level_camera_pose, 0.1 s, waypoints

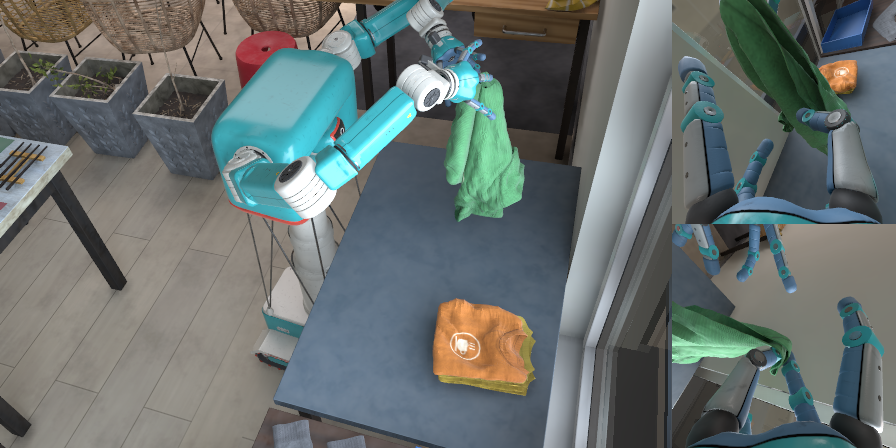R 222 824 1124, 69 41 60, 71 -53 -46, 0, tips 0 -6 125, 75 0 122, 0 4 127, -81 0 120. L 203 918 1237, 38 42 -82, -86 -17 -48, 40, tips 0 27 123, 93 0 112, 0 -27 123, -96 0 108. Base. Camera 1369, -9 74 67, 99 12 0
R555706531569541560571447454000t500500500i500500500m500500500r500500500 L551730559538542418414483452040t500500500i500500500m500500500r500500500 B500500500

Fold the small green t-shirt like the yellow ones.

R555705531571543556568438461000t500535468m500449446r495500497 L549731567538542418414484452041i503500497m500499500r500500501
